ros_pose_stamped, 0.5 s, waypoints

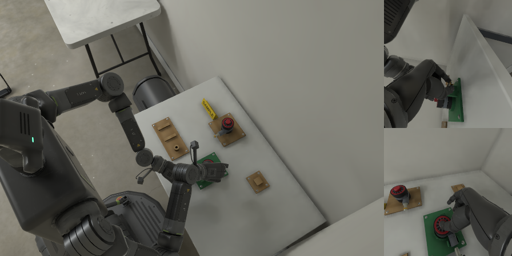R 494 -145 93, 36 38 -85, 71 -70 -2, 34, tips 13 13 124, 15 80 125, 6 44 74, -10 40 66, -21 39 59. L 378 -131 47, 64 -29 -71, 5 94 -34, 1, tips 15 -33 124, 16 -53 126, 6 -45 63, -10 -43 56, -22 -42 51. Base. Camera 150 -488 1303, 27 39 -88, 81 -59 -2
right_pose: {position: {x: 0.4943, y: -0.1451, z: 0.0928}, orientation: {x: -0.890, y: -0.368, z: -0.246, w: 0.111}}
right_gripper: {position: 0.0338}
right_thumb: {thumb_x: 0.0134, thumb_y: 0.0132, thumb_z: 0.1244}
right_index: {index_x: 0.0152, index_y: 0.0803, index_z: 0.1253}
right_middle: {middle_x: 0.0064, middle_y: 0.0436, middle_z: 0.0745}
right_ring: {ring_x: -0.0101, ring_y: 0.0400, ring_z: 0.0660}
right_little: {little_x: -0.0214, little_y: 0.0391, little_z: 0.0594}
left_pose: {position: {x: 0.3785, y: -0.1314, z: 0.0468}, orientation: {x: -0.037, y: 0.924, z: -0.171, w: 0.341}}
left_gripper: {position: 0.0008}
left_thumb: {thumb_x: 0.0152, thumb_y: -0.0332, thumb_z: 0.1240}
left_index: {index_x: 0.0165, index_y: -0.0533, index_z: 0.1261}
left_middle: {middle_x: 0.0062, middle_y: -0.0447, middle_z: 0.0628}
left_ring: {ring_x: -0.0100, ring_y: -0.0434, ring_z: 0.0558}
left_little: {little_x: -0.0219, little_y: -0.0420, little_z: 0.0510}
base: {forward: 0.0000, left: 0.0000, turn_left: 0.000}

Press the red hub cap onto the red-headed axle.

right_pose: {position: {x: 0.4927, y: -0.1469, z: 0.0774}, orientation: {x: -0.892, y: -0.369, z: -0.240, w: 0.097}}
right_gripper: {position: 0.0194}
right_thumb: {thumb_x: 0.0026, thumb_y: 0.0213, thumb_z: 0.1224}
right_index: {index_x: 0.0153, index_y: 0.0805, index_z: 0.1253}
right_middle: {middle_x: 0.0064, middle_y: 0.0436, middle_z: 0.0746}
right_ring: {ring_x: -0.0101, ring_y: 0.0400, ring_z: 0.0661}
right_little: {little_x: -0.0208, little_y: 0.0389, little_z: 0.0587}
left_pose: {position: {x: 0.3910, y: -0.1329, z: 0.0465}, orientation: {x: -0.038, y: 0.924, z: -0.172, w: 0.339}}
left_gripper: {position: 0.0000}
left_thumb: {thumb_x: 0.0166, thumb_y: -0.0486, thumb_z: 0.1188}
left_index: {index_x: 0.0188, index_y: -0.0357, index_z: 0.1190}
left_middle: {middle_x: 0.0063, middle_y: -0.0448, middle_z: 0.0628}
left_ring: {ring_x: -0.0101, ring_y: -0.0436, ring_z: 0.0556}
left_little: {little_x: -0.0213, little_y: -0.0411, little_z: 0.0516}
base: {forward: -0.0005, left: 0.0004, turn_left: 0.000}
